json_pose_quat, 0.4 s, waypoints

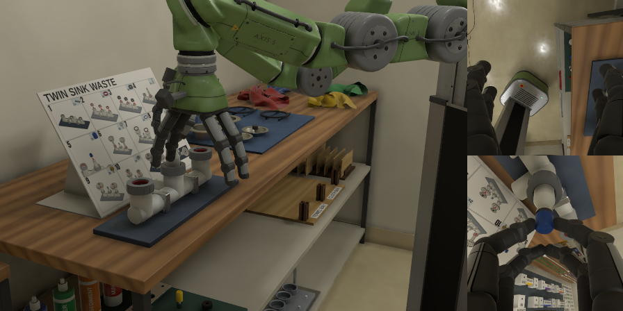R 669 -65 176, 40 12 -91, -28 96 0, 16, tips 18 -17 146, 18 16 147, -18 6 143, -18 -6 143. L 679 270 212, 0 0 -100, 62 -78 0, 126, tips 18 74 147, 18 -74 147, -18 -74 147, -18 74 147. Base. Camera 874 1070 492, -29 -91 -31, -95 30 0
{"right": {"position": [0.669, -0.065, 0.176], "rotation": [0.214, -0.139, 0.966, 0.032], "gripper": 0.016, "thumb": [0.018, -0.017, 0.146], "index": [0.018, 0.016, 0.147], "middle": [-0.018, 0.006, 0.143], "ring": [-0.018, -0.006, 0.143]}, "left": {"position": [0.679, 0.270, 0.212], "rotation": [0.001, 0.944, 0.330, -0.001], "gripper": 0.126, "thumb": [0.018, 0.074, 0.147], "index": [0.018, -0.074, 0.147], "middle": [-0.018, -0.074, 0.147], "ring": [-0.018, 0.074, 0.147]}, "base": [0.000, 0.000, 0.000]}

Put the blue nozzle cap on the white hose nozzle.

{"right": {"position": [0.669, -0.064, 0.173], "rotation": [0.214, -0.137, 0.967, 0.031], "gripper": 0.020, "thumb": [0.018, -0.018, 0.146], "index": [0.018, 0.018, 0.147], "middle": [-0.018, 0.007, 0.143], "ring": [-0.018, -0.009, 0.143]}}
